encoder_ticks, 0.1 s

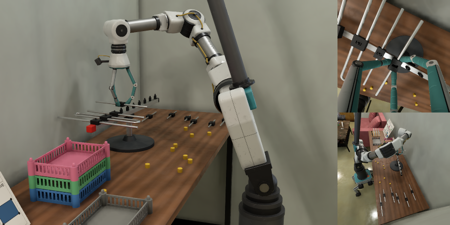R joints -13 138 42 98 -51 85 -36, 562 -204 191, 0 0 -100, -31 -95 0, 28, tips 0 -13 198, 21 12 199, -21 13 199. Torso joints 128. Base. Camera 140 1525 597, 13 -96 -24, -99 -13 0
1905,3621,2528,3159,1466,3013,1643,28,0,-13,198,21,12,199,-21,13,199,128,0,0,2048

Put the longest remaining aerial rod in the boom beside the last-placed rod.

1904,3619,2526,3165,1464,3008,1645,13,0,3,193,-8,-2,188,8,-2,188,128,0,0,2048
